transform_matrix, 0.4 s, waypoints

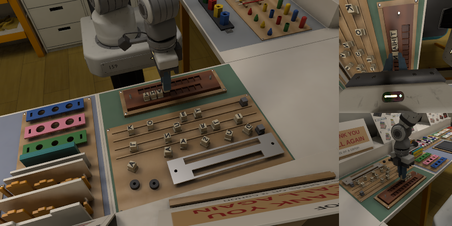R 398 91 860, 0 0 -100, -100 0 0, 14. Camera 922 -12 1349, -64 13 -75, 27 96 -6
matrix: -0.001 -1.000 0.001 0.398 -1.000 0.001 -0.002 0.091 0.002 -0.001 -1.000 0.860; gripper: 0.014

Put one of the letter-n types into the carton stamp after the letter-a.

matrix: 0.001 -1.000 -0.003 0.398 -1.000 -0.001 0.000 0.091 0.000 0.003 -1.000 0.850; gripper: 0.000
